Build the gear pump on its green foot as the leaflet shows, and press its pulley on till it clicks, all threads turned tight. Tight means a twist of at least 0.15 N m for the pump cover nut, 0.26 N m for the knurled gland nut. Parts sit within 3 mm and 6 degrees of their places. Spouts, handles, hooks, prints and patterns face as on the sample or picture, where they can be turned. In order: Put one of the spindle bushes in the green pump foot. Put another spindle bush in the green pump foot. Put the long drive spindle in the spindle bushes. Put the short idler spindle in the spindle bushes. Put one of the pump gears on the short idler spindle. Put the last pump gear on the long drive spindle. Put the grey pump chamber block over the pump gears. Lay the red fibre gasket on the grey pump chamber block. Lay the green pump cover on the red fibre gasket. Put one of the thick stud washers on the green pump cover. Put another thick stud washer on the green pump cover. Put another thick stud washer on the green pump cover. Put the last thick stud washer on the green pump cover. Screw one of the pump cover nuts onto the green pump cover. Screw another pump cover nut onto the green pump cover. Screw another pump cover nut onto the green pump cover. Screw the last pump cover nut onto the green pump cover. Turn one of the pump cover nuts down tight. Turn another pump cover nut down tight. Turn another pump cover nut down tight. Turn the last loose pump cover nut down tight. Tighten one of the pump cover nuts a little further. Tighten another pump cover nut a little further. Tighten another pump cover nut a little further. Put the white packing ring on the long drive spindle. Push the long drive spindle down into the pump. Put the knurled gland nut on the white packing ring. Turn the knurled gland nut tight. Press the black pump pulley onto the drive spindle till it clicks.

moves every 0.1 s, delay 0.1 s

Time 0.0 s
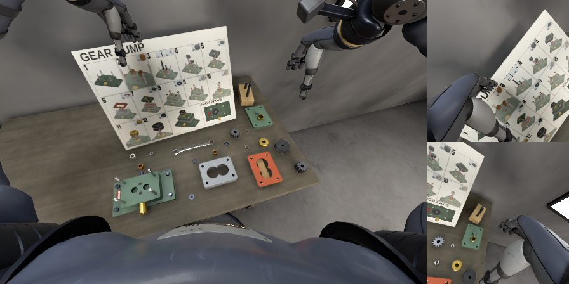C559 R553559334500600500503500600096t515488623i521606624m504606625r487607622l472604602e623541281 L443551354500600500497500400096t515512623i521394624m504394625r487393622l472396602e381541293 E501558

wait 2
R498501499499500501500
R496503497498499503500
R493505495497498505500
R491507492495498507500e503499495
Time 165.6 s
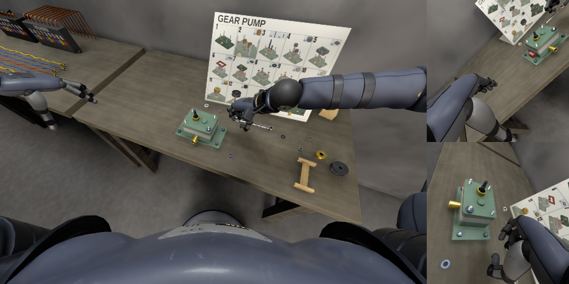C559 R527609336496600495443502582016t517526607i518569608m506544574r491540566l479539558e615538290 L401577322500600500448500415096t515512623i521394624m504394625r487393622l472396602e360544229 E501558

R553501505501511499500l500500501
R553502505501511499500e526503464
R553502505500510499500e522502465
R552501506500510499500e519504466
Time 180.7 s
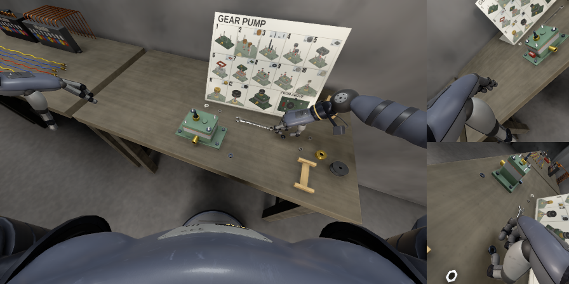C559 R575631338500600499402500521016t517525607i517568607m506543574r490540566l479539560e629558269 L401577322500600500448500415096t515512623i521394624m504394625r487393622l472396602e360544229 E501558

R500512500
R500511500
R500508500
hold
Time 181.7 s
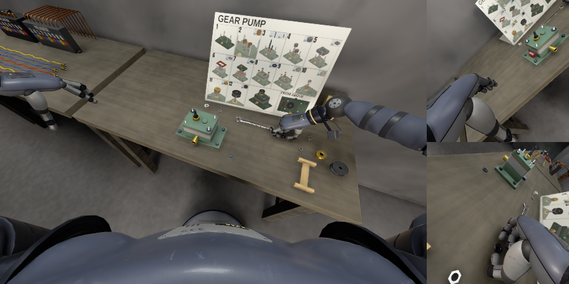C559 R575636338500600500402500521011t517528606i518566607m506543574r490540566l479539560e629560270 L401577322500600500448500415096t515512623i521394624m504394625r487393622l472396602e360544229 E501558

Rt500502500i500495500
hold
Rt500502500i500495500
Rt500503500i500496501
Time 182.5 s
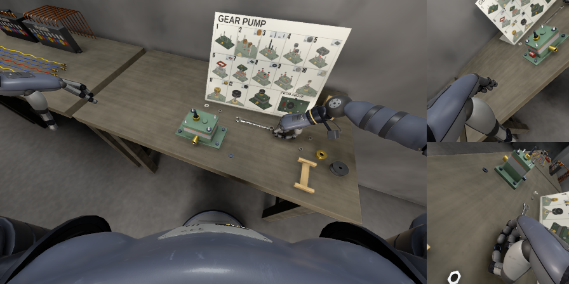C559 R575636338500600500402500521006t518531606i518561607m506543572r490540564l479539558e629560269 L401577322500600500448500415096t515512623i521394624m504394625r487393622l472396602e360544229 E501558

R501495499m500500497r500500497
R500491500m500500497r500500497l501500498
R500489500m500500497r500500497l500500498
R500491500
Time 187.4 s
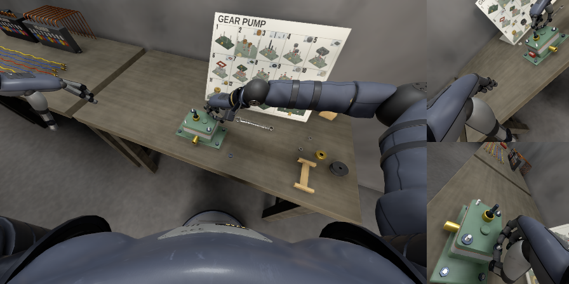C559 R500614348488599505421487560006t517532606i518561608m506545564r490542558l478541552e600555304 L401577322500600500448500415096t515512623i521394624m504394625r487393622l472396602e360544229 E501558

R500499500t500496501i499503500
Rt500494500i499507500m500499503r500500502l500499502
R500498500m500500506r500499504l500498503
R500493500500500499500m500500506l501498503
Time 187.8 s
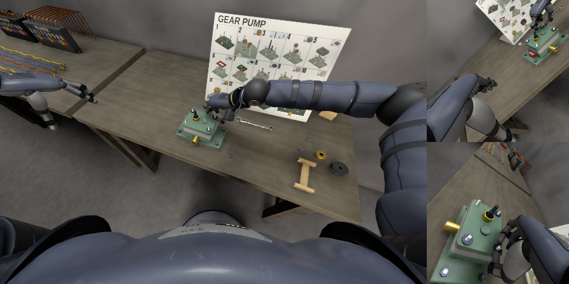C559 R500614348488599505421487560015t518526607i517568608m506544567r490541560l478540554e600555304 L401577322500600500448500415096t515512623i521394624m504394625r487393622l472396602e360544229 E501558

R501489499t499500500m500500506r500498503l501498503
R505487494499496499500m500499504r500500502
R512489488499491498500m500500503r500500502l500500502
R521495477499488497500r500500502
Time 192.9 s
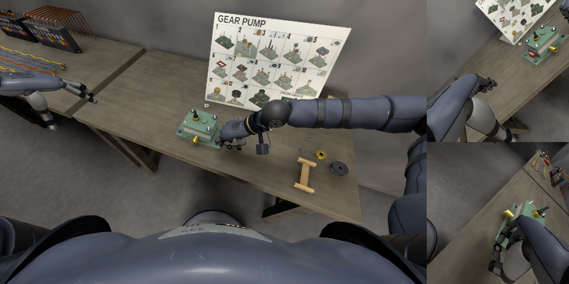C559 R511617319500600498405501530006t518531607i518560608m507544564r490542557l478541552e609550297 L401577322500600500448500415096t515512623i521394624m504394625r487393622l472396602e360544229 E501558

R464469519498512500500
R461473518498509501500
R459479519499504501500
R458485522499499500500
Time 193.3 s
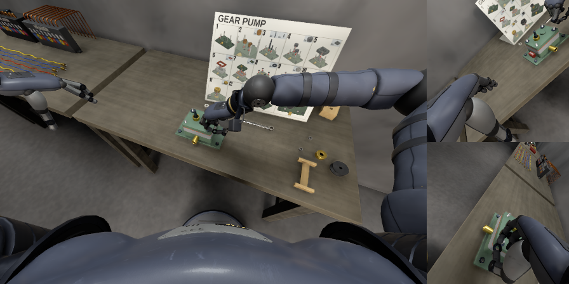C559 R495604327499600495410501544006t518531607i518560608m507544564r490542557l478541552e594545307 L401577322500600500448500415096t515512623i521394624m504394625r487393622l472396602e360544229 E501558

R457489525499496500500e458496519
R459495527499495501500e457498516
R465505525499496501500e463508512
R473515520499497501500e469514509
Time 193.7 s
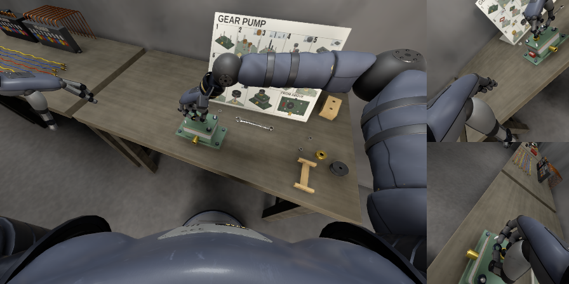C559 R477601338499600493408502539006t518531607i518560608m507544564r490542557l478541552e576545314 L401577322500600500448500415096t515512623i521394624m504394625r487393622l472396602e360544229 E501558

R485520511
R495520504
R500512500
hold
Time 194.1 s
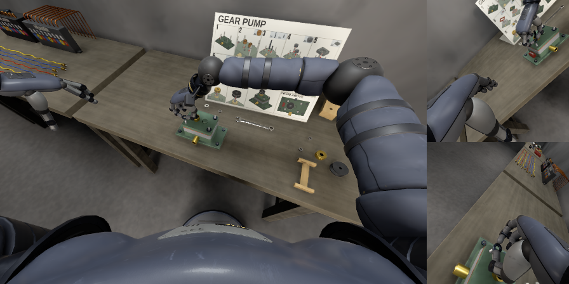C559 R471609342499600492407502537006t518531607i518560608m507544564r490542557l478541552e571551316 L401577322500600500448500415096t515512623i521394624m504394625r487393622l472396602e360544229 E501558

hold
hold
R501502500498500500500
R501504500497500501500
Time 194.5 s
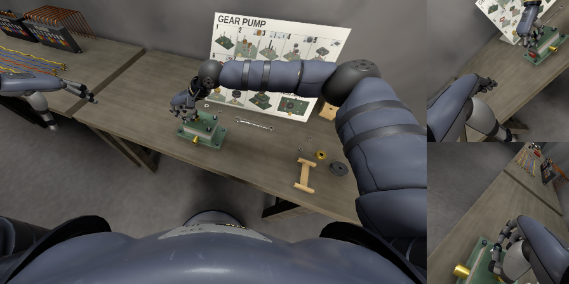C559 R472609342499600492407502537006t518531607i518560608m507544564r490542557l478541552e571551316 L401577322500600500448500415096t515512623i521394624m504394625r487393622l472396602e360544229 E501558

R500505500
R500504501
R500503500
R500504500
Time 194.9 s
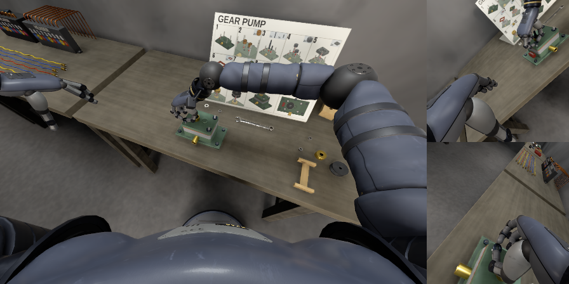C559 R472611342498599490407502537006t518531607i518560608m507544564r490542557l478541552e571553315 L401577322500600500448500415096t515512623i521394624m504394625r487393622l472396602e360544229 E501558

R500506500
R500507500
R500506500
hold
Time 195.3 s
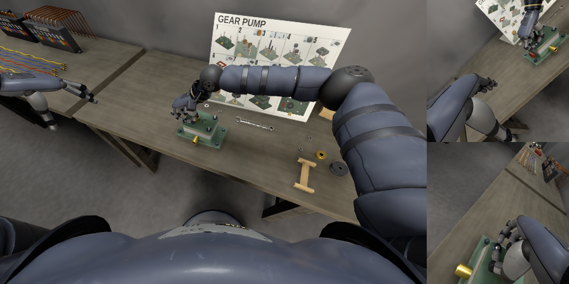C559 R471614342498599490407502537006t518531607i518560608m507544564r490542557l478541552e571554315 L401577322500600500448500415096t515512623i521394624m504394625r487393622l472396602e360544229 E501558

R501501500
hold
hold
R500500500
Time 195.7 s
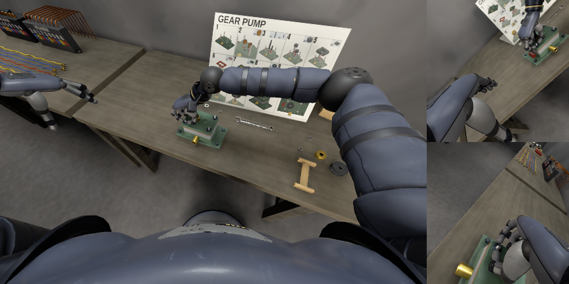C559 R472615342498599490407502537006t518531607i518560608m507544564r490542557l478541552e571554315 L401577322500600500448500415096t515512623i521394624m504394625r487393622l472396602e360544229 E501558

Ri500497498
Rt500501499i500499499
R500499500t500499500i500501500
Rt500497500i500502500
R500499500t500496501i500504500
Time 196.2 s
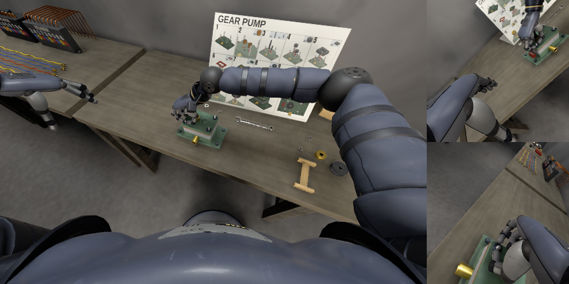C559 R472614342498599490407502537008t518530607i518562608m507544564r490542557l478541552e571554315 L401577322500600500448500415096t515512623i521394624m504394625r487393622l472396602e360544229 E501558

R500499500t500497500i500505500m500499504r500500502l500500502
R500497500i499504500m500500506r501497503l501498503
R500492500m500499507r500499506l501499505
R502486499m500500506r500500504l500500503
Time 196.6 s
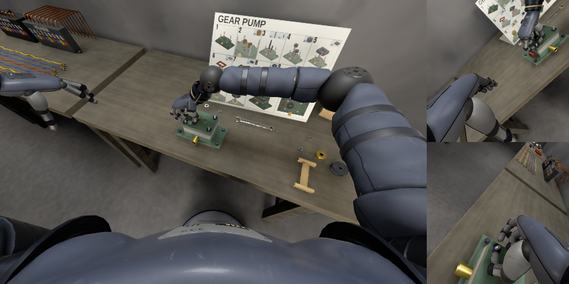C559 R471613343498599490407502537013t518527607i517567608m507543570r490540561l479539555e571554315 L401577322500600500448500415096t515512623i521394624m504394625r487393622l472396602e360544229 E501558

R508478499500499499500r500500502l500500503
R517471499501497499500r500500502l500499502
R531473499501497500500r500500502l501499502e529485493
R543480498501497500500m500500501r500500502e539489488 Le500499499
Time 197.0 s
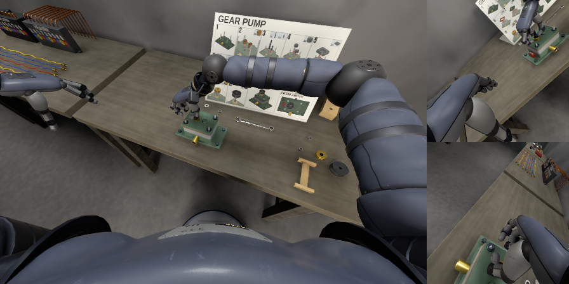C559 R477603342499600491406502535013t518527607i517567608m507543573r490540564l478539558e578548314 L401577322500600500448500415096t515512623i521394624m504394625r487393622l472396602e360544229 E501558

R550487498r500500502e543493484
R552493497500499500500
R552495498500499500500
R551498498501498500500
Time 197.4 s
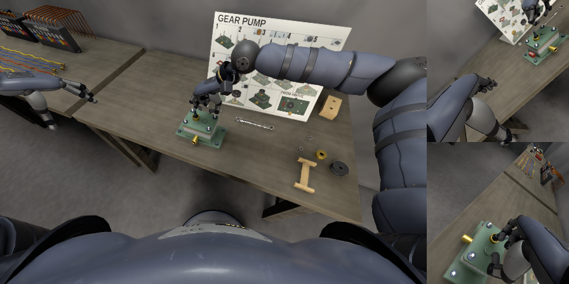C559 R501597341499600492405501532013t518527607i517567608m507543574r490540566l479539559e597547305 L401576322500600500448500415096t515512623i521394624m504394625r487393622l472396602e360544229 E501558

R551500497501497499500e537503474
R552502497500496499500e534502474
R552505498500494500500e531504473
R551509498501493500500
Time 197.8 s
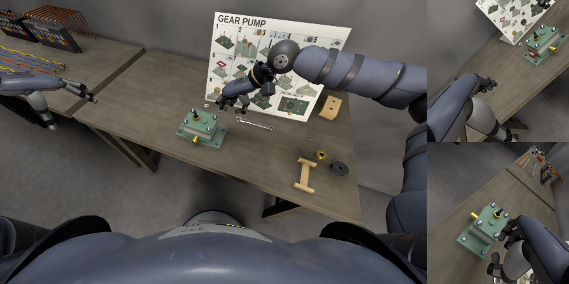C559 R520598340499600493404501528013t518527607i517567608m507543574r490540566l479539559e612549294 L401577322500600500448500415096t515512623i521394624m504394625r487393622l472396602e360544229 E501558

R550512498501491499500
R549515498501490499500
R549515498501491500500
R550515498501492500500
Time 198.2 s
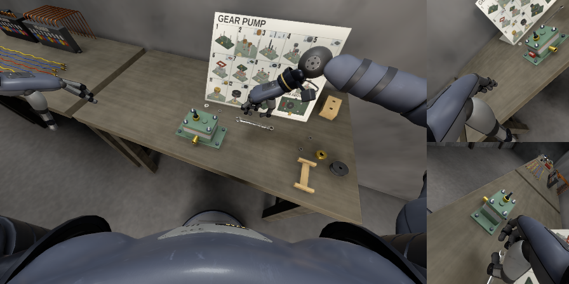C559 R545605339500600495401501514013t518527607i517567608m507543574r490540566l479539559e622553282 L401577322500600500448500415096t515512623i521394624m504394625r487393622l472396602e360544229 E501558

R550514498501494500500e515502477
R550514498501496500500
R550512498501497500500
R550512498501497499500
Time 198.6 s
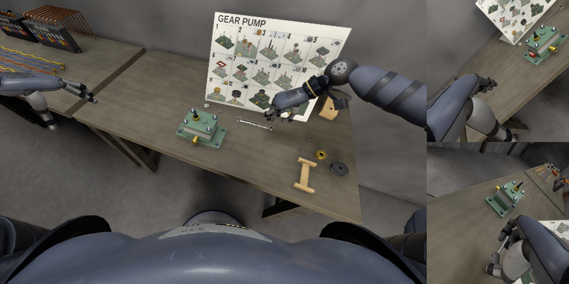C559 R564610338500600497400500507013t518527607i517567608m507543574r490540566l479539559e628555272 L401577322500600500448500415096t515512623i521394624m504394625r487393622l472396602e360544229 E501558

R550513498501497499500
R550514498
R549515498501498500500e505500489
R548518498501497500500e503499493
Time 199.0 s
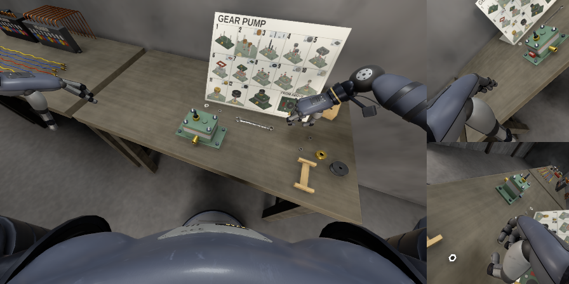C559 R588616337500600499400500503013t518527607i517567608m507543574r490540566l479539559e631555265 L401577322500600500448500415096t515512623i521394624m504394625r487393622l472396602e360544229 E501558

R542522499501496500500e500504499
R533525499500496500500
R519525499500497500500
R507521500501498499500
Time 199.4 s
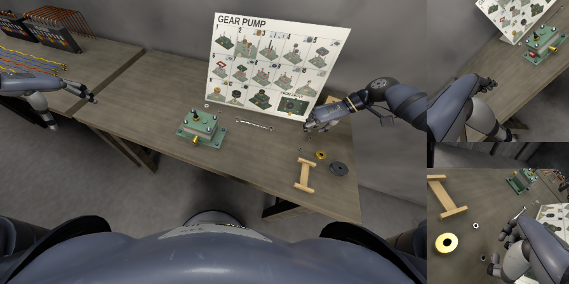C559 R603627336499600499400499498013t518527607i517567608m507543574r490540566l479539559e630558266 L401577322500600500448500415096t515512623i521394624m504394625r487393622l472396602e360544229 E501558

R500512500
R499503500
hold
hold
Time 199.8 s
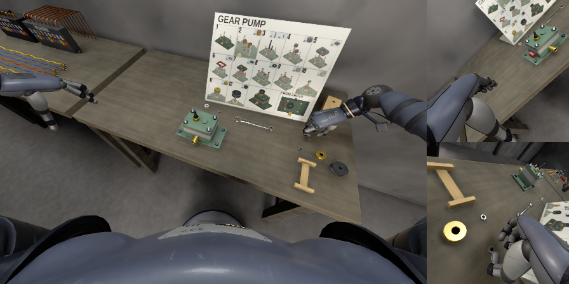C559 R603630336500600500400500497013t518527607i517567608m507543574r490540566l479539559e630559266 L401577322500600500448500415096t515512623i521394624m504394625r487393622l472396602e360544229 E501558

R500504500
R500508500
R500511500
R500512500500499500500
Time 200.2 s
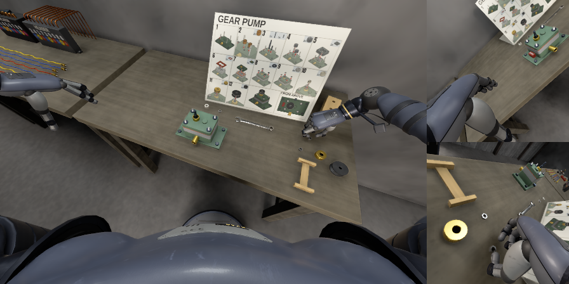C559 R603633336500600500400500497013t518527607i517567608m507543574r490540566l479539559e630560267 L401577322500600500448500415096t515512623i521394624m504394625r487393622l472396602e360544229 E501558

R500511500
R500509500
R500505500
hold
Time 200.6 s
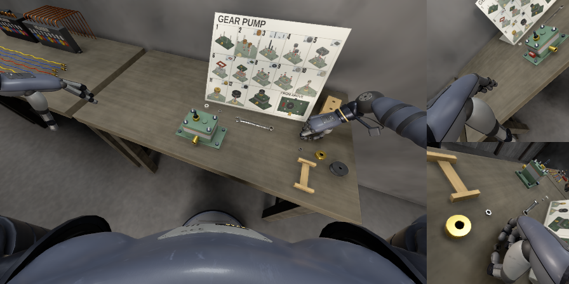C559 R603636336500600500400500496013t518527607i517567607m507543574r490540566l479539559e629562268 L401577322500600500448500415096t515512623i521394624m504394625r487393622l472396602e360544229 E501558

Rt499500499
hold
Rt500504500i501496501
hold
Rt500504500i500495500
Rt500503500i500495500
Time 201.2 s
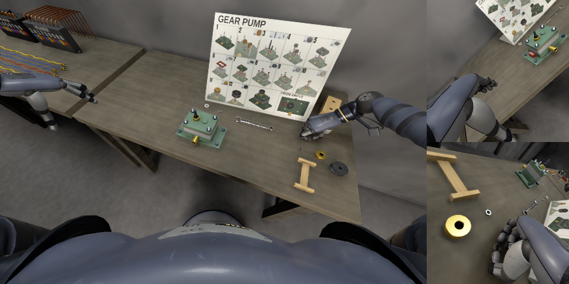C559 R603636336500600500400500496008t518530607i518563608m507543574r490540566l479539559e629562268 L401577322500600500448500415096t515512623i521394624m504394625r487393622l472396602e360544229 E501558

Ri500495500
Rt500502500i500496500
Rt500503500i501495501
Rt500500499i500499499
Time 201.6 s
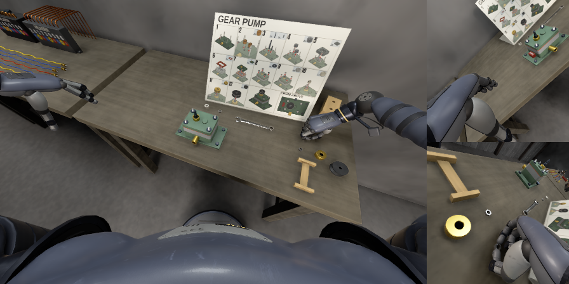C559 R603636336500600500400500496003t517533607i518559608m507543574r490540566l479539559e629562268 L401577322500600500448500415096t515512623i521394624m504394625r487393622l472396602e360544229 E501558

Rt501502498i501497498m500500498r500500498l500501499
Rt501505496i501495496m500500497r500500497l501500497
Rm500500497r500500497l501500497
R500497500t500506498i501493498m500500497r500500497l501500497
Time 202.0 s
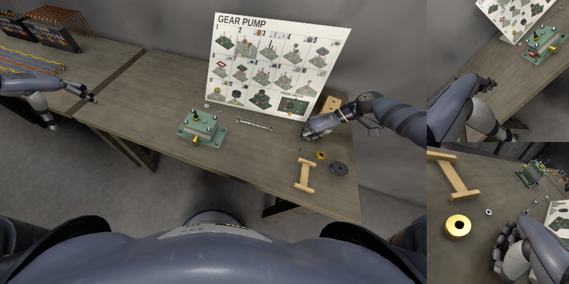C559 R603636336500600500400500496002t518534606i519558607m507543572r490540564l479539557e629562268 L401577322500600500448500415096t515512623i521394624m504394625r487393622l472396602e360544229 E501558

R500493500m500500497r500500497
R500489501i501493497m500500497r500500497l500500498
R500489500t500506497m500500497r500500497l500500498
R500493500
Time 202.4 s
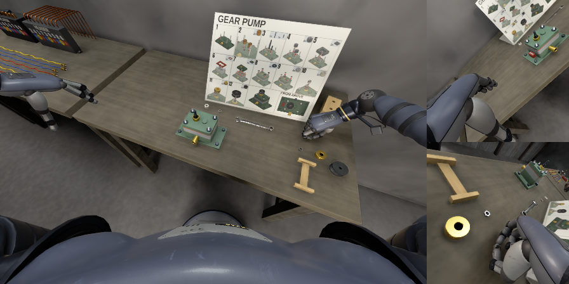C559 R603633337500600500400500496002t518534606i518558608m507543568r490540560l479539554e629561267 L401577322500600500448500415096t515512623i521394624m504394625r487393622l472396602e360544229 E501558

Rm500500497r500501497l500501498
hold
R500500500m500500497
R498499500500501500500m500501498r499501499l500501499
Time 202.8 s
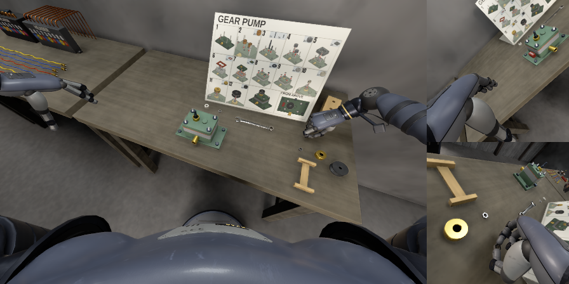C559 R603632336500600500400500496002t518534606i518558608m507543565r490541557l479540552e630561267 L401577322500600500448500415096t515512623i521394624m504394625r487393622l472396602e360544229 E501558

R492494500500504500500
R483488500500506500500
R471484500500508500500m500501499r500502499l500501499
R460482500499508501500e502491498
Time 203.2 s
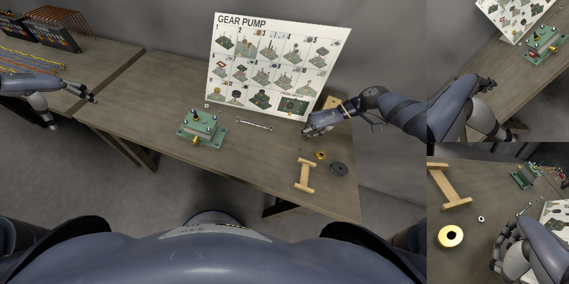C559 R598629337500600500400500503002t518534606i518558608m507544563r490541557l478541551e631559265 L401577322500600500448500415096t515512623i521394624m504394625r487393622l472396602e360544229 E501558

R454482500499508501500
R451482500500508500500
R450483500500507500500
R450484500500507501500
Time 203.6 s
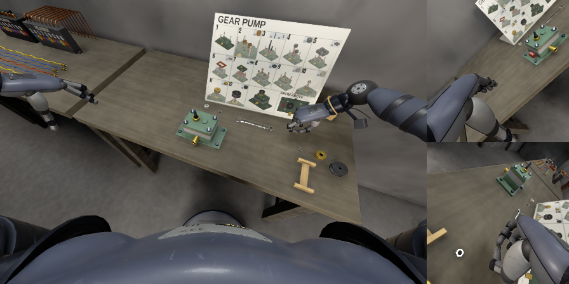C559 R578621337500600499401500515003t518534606i518558608m507545562r490543556l478542551e630557266 L401578322500600500448500415096t515512623i521394624m504394625r487393622l472396602e360544229 E501558

R450484500500507501500
R450483500500506501500e492495518
R450483500500506501500e490493521
R451482500500507500500e487493524
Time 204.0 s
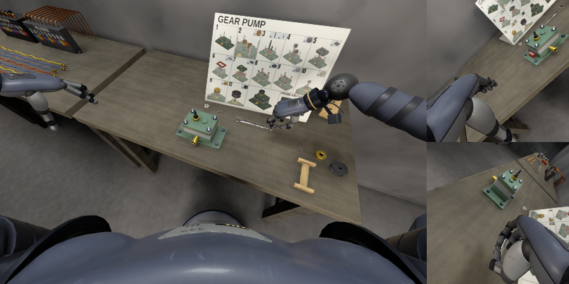C559 R553613337499600499403500525003t518534606i518558608m507545562r490543556l478542551e627555274 L401577322500600500448500415096t515512623i521394624m504394625r487393622l472396602e360544229 E501558

R451481499499507500500e486494524
R452481498499506501500e484493526 Le499502501
R452480498500506501500e482492526
R452480498500506500500e479489528
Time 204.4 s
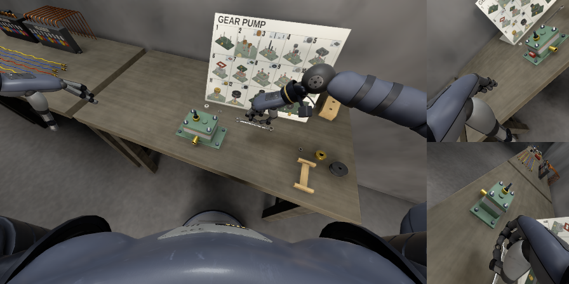C559 R532605336499600498406500534003t518534606i518558608m507545562r490543556l478542551e620552285 L401577322500600500448500415096t515512623i521394624m504394625r487393622l472396602e360544229 E501558

R450482500500506501500 Le500499499
R449488502500506501500
R449493504500506501500
R449496506499506500500
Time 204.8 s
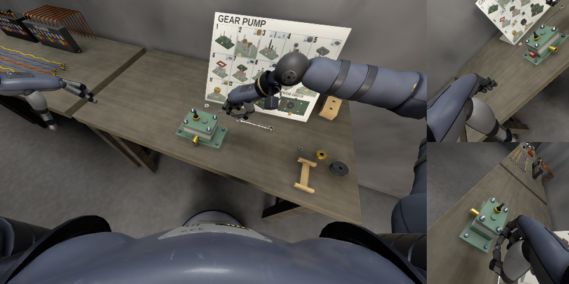C559 R513599337498600498409499541003t518534606i518558608m507545562r490543556l478542551e607547299 L401577322500600500448500415096t515512623i521394624m504394625r487393622l472396602e360544229 E501558

R449498507500506500500
R448500507500506501500
R448503507500506501500e454498523
R450507507500507501500
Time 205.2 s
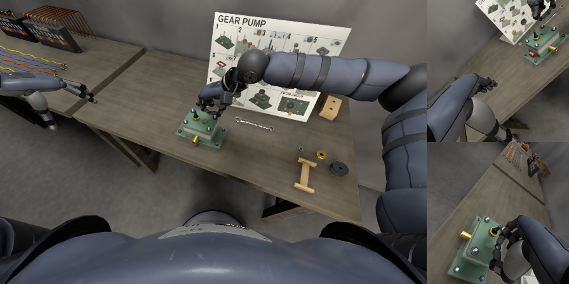C559 R488599341498600497413500550003t518534606i518558608m507545562r490543556l478542551e588547310 L401577322500600500448500415096t515512623i521394624m504394625r487393622l472396602e360544229 E501558

R456513507501508501500
R464519505500508500500
R479522503500506500500
R493521501501504500500
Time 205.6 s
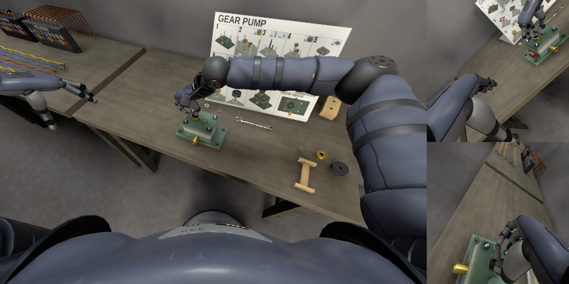C559 R473605343498600497419500558003t518534606i518558608m507545562r490543556l478542551e572550315 L401577322500600500448500415096t515512623i521394624m504394625r487393622l472396602e360544229 E501558

R500512500501502501500
hold
R501500500
hold
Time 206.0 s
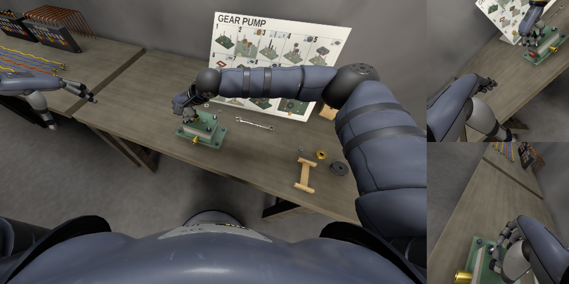C559 R472609343497600498420499560003t518534606i518558608m507545562r490543556l478542551e572552315 L401577322500600500448500415096t515512623i521394624m504394625r487393622l472396602e360544229 E501558

hold
R501502500501500501500
R501503500
R500504499501500501500
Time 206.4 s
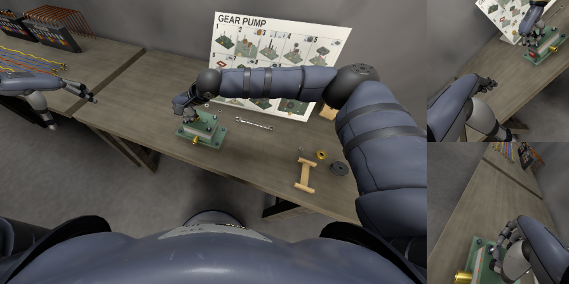C559 R472610343496600499420497560003t518534606i518558608m507545562r490543556l478542551e573553315 L401577322500600500448500415096t515512623i521394624m504394625r487393622l472396602e360544229 E501558

R500504500
R500504500
R500503500
R500503500
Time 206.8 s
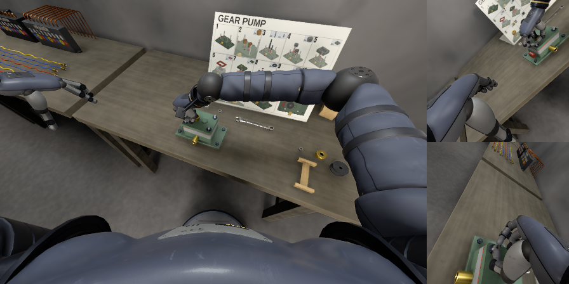C559 R472612343496600500420497560003t518534606i518558608m507545562r490543556l478542551e573554315 L401577322500600500448500415096t515512623i521394624m504394625r487393622l472396602e360544229 E501558

R500502500
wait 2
R501501500t500503499i501496498
Rt501500500i500499500
Rt500498500i500501500
Rt500497501i500503500
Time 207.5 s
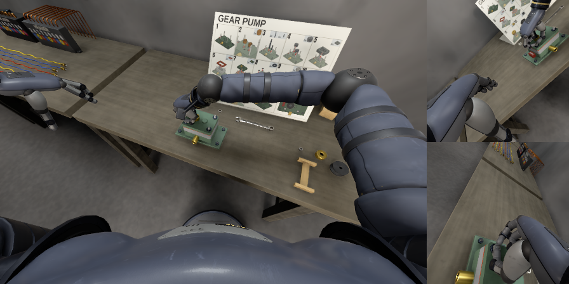C559 R472612343496600500420497560004t518533607i518558608m507545562r490543556l478542551e573555315 L401577322500600500448500415096t515512623i521394624m504394625r487393622l472396602e360544229 E501558

R500500500t499496500i499504500
R500498500t499494501i499508500m500499503r500499502l500499501
R500491500t499497500m500499506r500497503l501498505e499490501
R501483499500499500500t500499499i500504499r500499505l500499504e503487500
